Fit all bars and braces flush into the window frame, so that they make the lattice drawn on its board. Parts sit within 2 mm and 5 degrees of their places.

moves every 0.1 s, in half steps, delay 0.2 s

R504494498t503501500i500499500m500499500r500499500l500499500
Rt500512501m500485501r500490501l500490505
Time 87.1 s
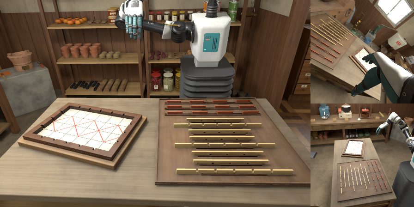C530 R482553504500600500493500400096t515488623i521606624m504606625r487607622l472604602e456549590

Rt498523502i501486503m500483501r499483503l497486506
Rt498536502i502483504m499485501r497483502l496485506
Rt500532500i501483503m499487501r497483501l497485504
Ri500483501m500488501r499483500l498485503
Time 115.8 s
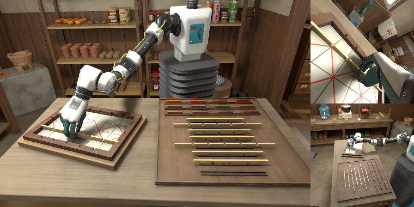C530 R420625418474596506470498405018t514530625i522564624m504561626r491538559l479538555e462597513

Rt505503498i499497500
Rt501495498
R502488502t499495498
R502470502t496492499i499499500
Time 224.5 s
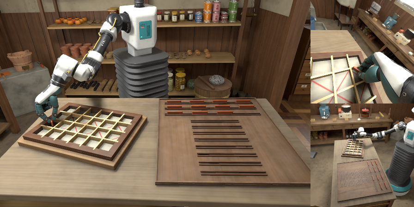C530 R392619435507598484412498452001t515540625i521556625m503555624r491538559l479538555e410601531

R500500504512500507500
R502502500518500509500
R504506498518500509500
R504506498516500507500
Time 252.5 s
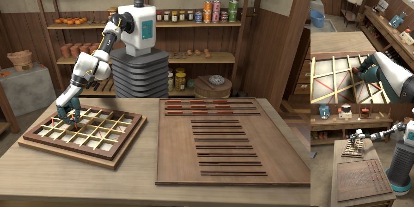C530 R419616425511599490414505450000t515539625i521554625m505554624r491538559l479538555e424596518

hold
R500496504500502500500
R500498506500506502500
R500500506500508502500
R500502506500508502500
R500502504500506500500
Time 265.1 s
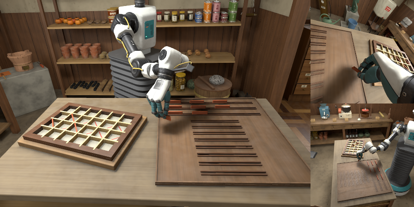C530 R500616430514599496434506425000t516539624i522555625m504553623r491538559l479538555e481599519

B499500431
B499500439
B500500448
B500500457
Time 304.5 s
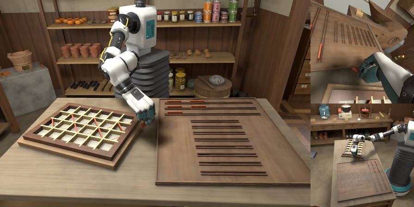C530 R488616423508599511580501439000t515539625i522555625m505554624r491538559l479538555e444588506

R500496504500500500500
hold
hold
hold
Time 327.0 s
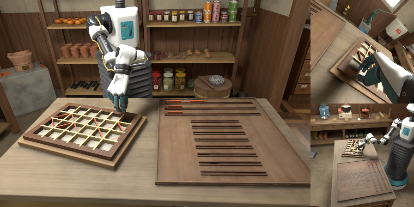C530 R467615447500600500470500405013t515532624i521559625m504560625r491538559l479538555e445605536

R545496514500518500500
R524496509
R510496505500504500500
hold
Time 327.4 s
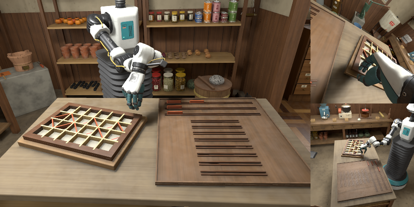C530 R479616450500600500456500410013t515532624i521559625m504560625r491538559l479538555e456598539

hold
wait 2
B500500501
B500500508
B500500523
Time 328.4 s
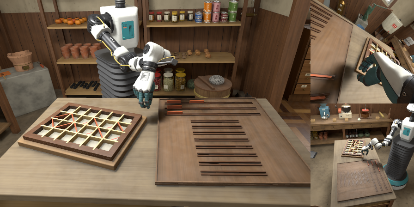C530 R493616453500600500462500407013t515532624i521559625m504560625r491538559l479538555e462597540

B500501572
B500501570
B501501563
B501501551
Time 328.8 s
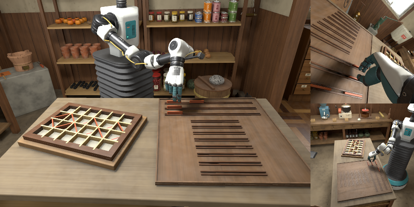C530 R527616466500600500481500402013t515532624i521559625m504560625r491538559l479538555e479597545

B500501536
B500501519
hold
hold
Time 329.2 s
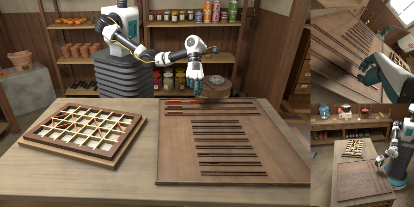C530 R548616478500600500495500400013t515532624i521559625m504560625r491538559l479538555e491597551

hold
hold
hold
R500498504
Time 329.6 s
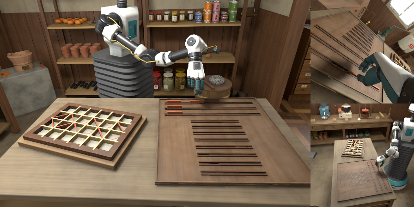C530 R548616479500600500495500400013t515532624i521559625m504560625r491538559l479538555e492597551

R500510504
R498524502
R498538502
R498544502
R500538504
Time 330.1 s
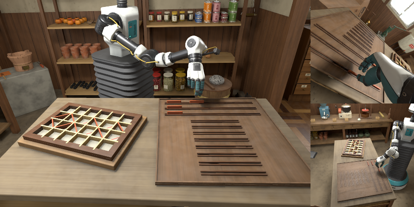C530 R548618479500600500495500400013t515532624i521559625m504560625r491538559l479538555e491598552

R500530504
R500514502
hold
hold
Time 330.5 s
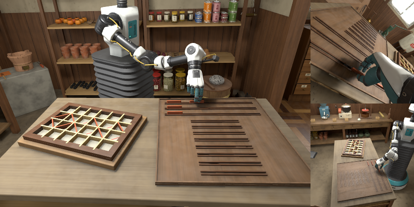C530 R548626479500600500495500400013t515532624i521559625m504560625r491538559l479538555e489601552

hold
Rt499504501i500496500m500495499
Rt500506500
Rt500507499i500496499m500495499
Rt501509498i500494498m500495498
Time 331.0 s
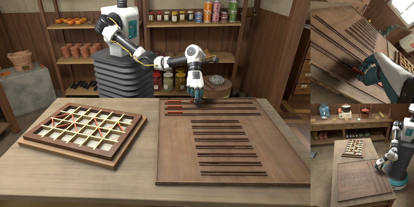C530 R548627479500600500495500400007t515534625i521557625m504556624r491538559l479538555e489602552

Rt501509498i499494498m500495498
Rt501510497m501494497
Rt501512497i499494498
Rt502513496m501494497
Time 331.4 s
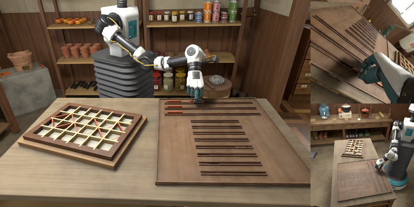C530 R548627479500600500495500400001t515538625i521554624m504554624r491538559l479538555e489602552

Rt502513496
Rt502514495
Rt501515495i500494498
hold
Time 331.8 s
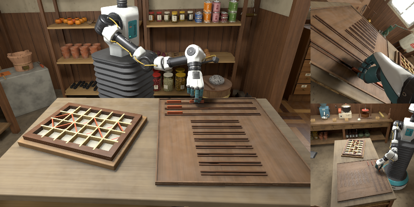C530 R548627479500600500495500400001t515538625i521554625m505554623r491538559l479538555e489602552

hold
R500478504
R496460502
R484438495500496498500
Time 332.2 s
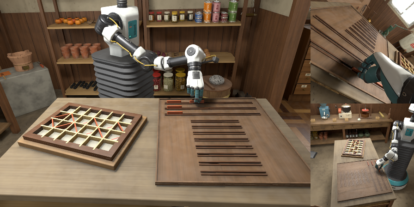C530 R548627479500600500495500400000t515539625i521554625m505554624r491538559l479538555e489602552

R465434484502490498500
R438450469502480498500
R412476455502472496500
R399494449502468496500
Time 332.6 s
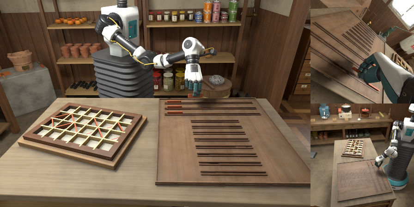C530 R544616477501600501499501400000t515539625i521555625m505554624r491538559l479538555e489601551

R397496447502466496500
R401496447504466496500
R401498449504466496500
R399496449502468496500
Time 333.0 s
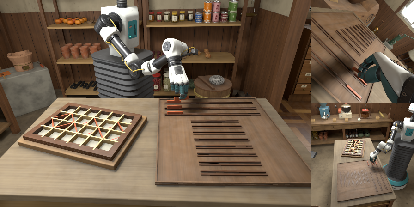C530 R525615466503600503521502402000t515539625i521555625m505554624r491538559l479538555e475609540

R399496449502466494500
R399496447502466494500
R399496449504466494500
R399498449504468496500
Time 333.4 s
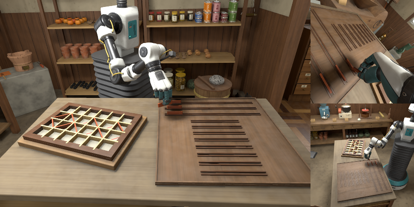C530 R506616456505600506542503409000t515539625i521555625m505554624r491538559l479538555e452612526

R404496451504468496500
R414496455504472496500
R426494462502476494500
R443496473502482496500
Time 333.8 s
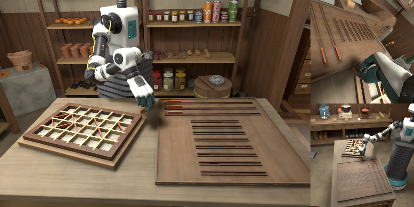C530 R487616446505599509561504421000t515539625i521555625m505554624r491538559l479538555e422603514

R459496482500486496500
R478496491
hold
hold
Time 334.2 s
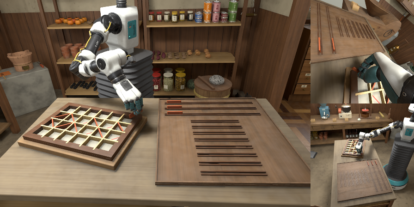C530 R476616440507599511570503429000t515539625i521555625m505554624r491538559l479538555e408593510

hold
B500500495
B500500482
B499500464
B499500448
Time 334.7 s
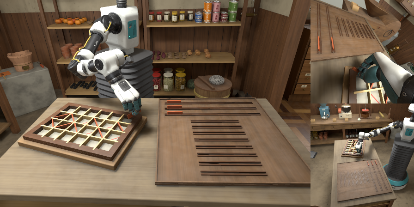C530 R474616439507599511569503428000t515539625i521555625m505554624r491538559l479538555e406592510

R498494504500500500500 B499500438
B499500435
R502496504 B499500441
B499500452
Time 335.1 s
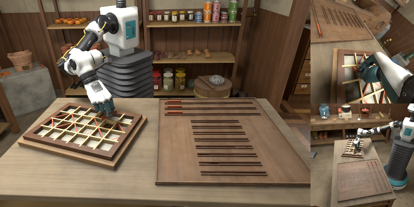C530 R446615438509599510558503418000t515539625i521555625m505554624r491538559l479538555e391592517

B499500470
hold
hold
hold
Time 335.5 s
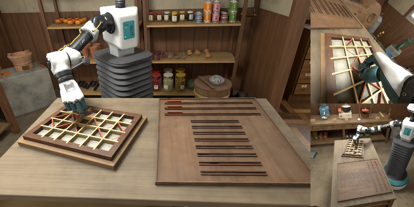C530 R423615440510599509548503412000t515539625i521555625m505554624r491538559l479538555e376592526

hold
hold
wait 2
R500500502500500498500
R500502502502500498500
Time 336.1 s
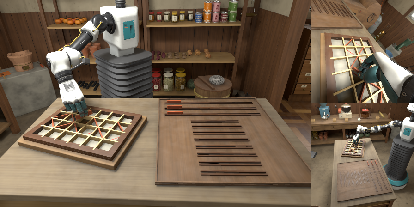C530 R424615439510599509548503412000t515539625i521555625m505554624r491538559l479538555e376592526

R498504502502500496500
R500502502
R500502502
R502504502
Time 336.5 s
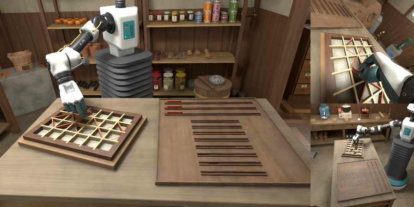C530 R424616439511599510548503412000t515539625i521555625m505554624r491538559l479538555e376592526

R500506502502500498500
R498508504502500496500
R496504502
R494500502500500498500
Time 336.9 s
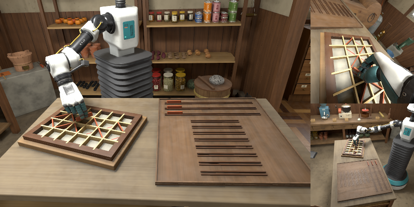C530 R424618439512599510548503412000t515539625i521555625m505554624r491538559l479538555e376592526

R496498500500500500500
R496498502498500506500
R500502502493500512500
R504504504491500518500
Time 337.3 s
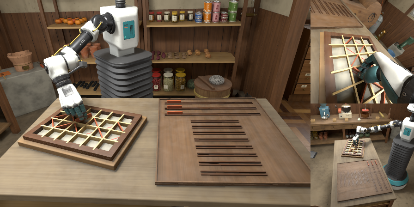C530 R423619439514598511548503412000t515539625i521555625m505554624r491538559l479538555e375592527

R506506506491500518500
R506506506493500516500
R506506506495500510500
R504506504498500506500
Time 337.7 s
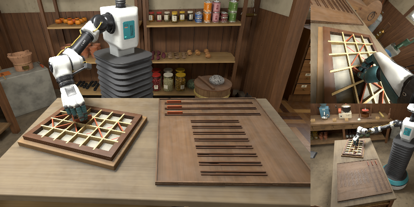C530 R423620439504600507548504412000t516539625i521555625m505554624r491538559l479538555e378595527

R502506504
R502504504
hold
hold
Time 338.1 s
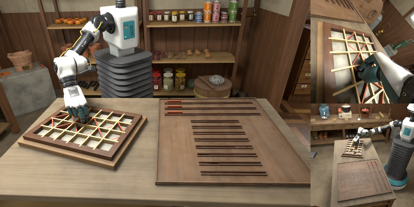C530 R423622439499600505547504412000t516539625i521555625m505554624r491538559l479538555e380598528

R500496502
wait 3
Rt501496500i500503500m500503500
Rt502497499i499503500
Rt503497499i499503500m501503500
